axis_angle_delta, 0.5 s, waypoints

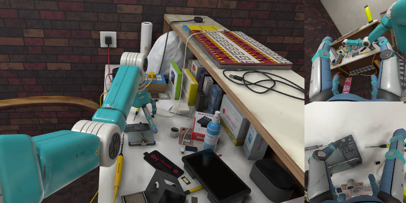R 568 -531 41, 8 -12 -99, 45 -88 15, 109, tips 0 -61 123, 96 0 109, 0 61 123, -93 0 111. L 339 61 326, 8 -99 -7, -95 -10 31, 126, tips 0 73 123, 73 0 123, 0 -73 123, -73 0 123. Camera -131 -443 528, 85 -16 -51, -14 -99 7

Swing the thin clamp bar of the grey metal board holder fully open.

right position: -1.5 0.4 0.2; rotation: 0.05 0.12 0.99 20.7; gripper: 10.9; thumb: 0.0 0.0 0.0; index: 0.1 0.0 0.0; middle: 0.0 0.0 0.0; ring: -0.3 0.0 -0.3
left position: 0.0 0.0 0.0
